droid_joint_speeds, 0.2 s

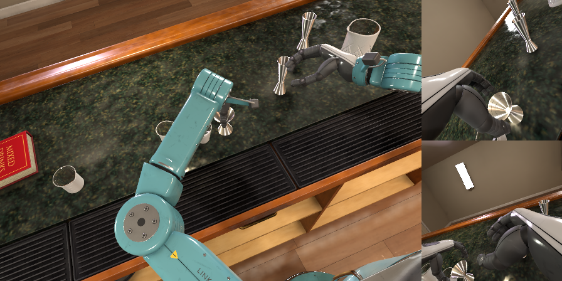R joints 77 37 -60 115 37 -58 116, 568 -23 204, 28 85 -45, 95 -30 3, 41, tips 15 19 125, 21 75 125, 4 75 125. L joints 97 34 -83 83 71 -65 32, 621 147 94, 0 0 -100, -94 34 0, 70, tips 15 -4 125, 21 -89 125, 4 -89 125. Torso joints 327. Camera 152 301 702, 54 -12 -83, -36 -93 -10

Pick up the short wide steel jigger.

[0.00, 0.00, 0.00, 0.00, 0.00, 0.00, 0.00, 0.62, 0.000, 0.014, 0.000, 0.000, -0.016, 0.000, 0.000, -0.011, 0.000, -0.05, 0.03, -0.06, 0.05, -0.05, 0.08, 0.05, 0.34, 0.000, 0.004, 0.000, 0.000, -0.011, 0.000, 0.000, -0.008, 0.000, 0.001]
